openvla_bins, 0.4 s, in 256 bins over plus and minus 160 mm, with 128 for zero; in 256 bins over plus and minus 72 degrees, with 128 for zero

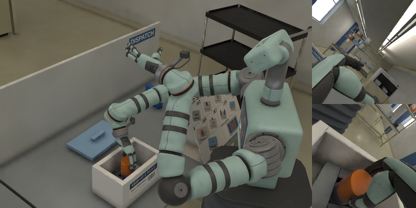R -111 234 1590, -7 84 54, 50 50 -71, 51, tips 13 8 105, 17 72 105, 3 71 105. L -34 -175 1246, -9 -61 78, 98 8 18, 81, tips 13 10 103, 18 -89 104, 3 -89 105. Base. Camera 2036, 7 -84 -54

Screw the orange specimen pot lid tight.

127 136 134 127 139 136 115 128 128 128 128 128 128 128 128 128 129 128 128 128 128 128 255 128 128 128 128 128 128 128 128 128 128 128 128
